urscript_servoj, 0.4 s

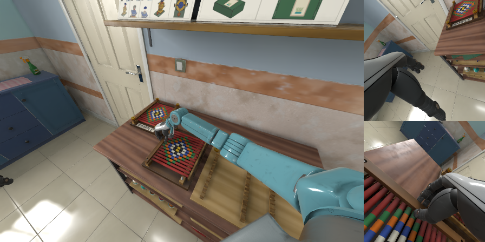R joints 54 14 -45 58 51 -56 -18, 617 -109 878, 0 -1 -100, 75 66 0, 14, tips 16 30 124, 24 59 125, 6 60 125. L joints 119 93 -104 142 68 -73 52, 367 336 1105, 0 0 -100, -100 0 0, 96, tips 15 12 123, 21 -106 124, 4 -106 125. Torso joints 366. Base. Head -22 41. Camera 127 -31 1431, 70 -28 -65, -37 -93 0
servoj([0.9508, 0.2507, -0.7884, 1.0051, 0.8919, -0.9713, -0.3103]) # right
rq_move(217) # right
set_thumb([0.016, 0.030, 0.124]) # right
set_index([0.024, 0.059, 0.125]) # right
set_middle([0.006, 0.060, 0.125]) # right
servoj([2.0719, 1.6311, -1.8229, 2.4871, 1.1872, -1.2746, 0.9119]) # left
rq_move(0) # left
set_thumb([0.015, 0.012, 0.123]) # left
set_index([0.021, -0.106, 0.124]) # left
set_middle([0.004, -0.106, 0.125]) # left
set_torso([0.366])
set_base([0.000, 0.000, 0.0000])
set_head([-0.3786, 0.7126])

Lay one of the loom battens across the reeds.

servoj([0.9412, 0.2411, -0.7891, 0.9787, 0.8924, -0.9469, -0.3284]) # right
rq_move(255) # right
set_thumb([0.018, 0.045, 0.120]) # right
set_index([0.023, 0.050, 0.122]) # right
set_middle([0.006, 0.054, 0.123]) # right
set_head([-0.3769, 0.7124])
